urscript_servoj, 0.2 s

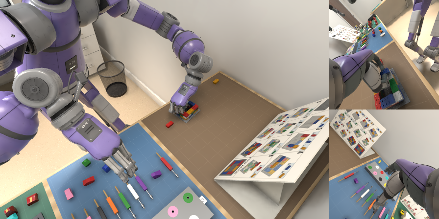R joints 69 62 -34 143 -129 97 -119, 419 -206 225, 0 0 -100, 100 0 0, 96, tips 15 -12 123, 21 106 124, 4 106 125, -13 107 122. L joints 58 50 -46 102 89 -73 -73, 406 161 22, 5 -2 -100, 25 97 0, 4, tips 19 -33 106, 19 -59 108, 7 -45 63, -10 -43 55. Torso joints 404. Base. Camera 658 -331 655, -37 55 -75, 85 52 -4
servoj([1.2090, 1.0838, -0.5909, 2.5018, -2.2540, 1.6859, -2.0856]) # right
rq_move(0) # right
set_thumb([0.015, -0.012, 0.123]) # right
set_index([0.021, 0.106, 0.124]) # right
set_middle([0.004, 0.106, 0.125]) # right
set_ring([-0.013, 0.107, 0.122]) # right
servoj([1.0136, 0.8774, -0.8072, 1.7830, 1.5591, -1.2713, -1.2756]) # left
rq_move(244) # left
set_thumb([0.019, -0.033, 0.106]) # left
set_index([0.019, -0.059, 0.108]) # left
set_middle([0.007, -0.045, 0.063]) # left
set_ring([-0.010, -0.043, 0.055]) # left
set_torso([0.404])
set_base([0.000, 0.000, 0.0000])

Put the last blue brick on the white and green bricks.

servoj([1.0130, 0.8764, -0.8077, 1.7812, 1.5592, -1.2714, -1.2767]) # left
rq_move(255) # left
set_thumb([0.020, -0.040, 0.103]) # left
set_index([0.020, -0.051, 0.104]) # left
set_base([0.000, 0.000, -0.0001])
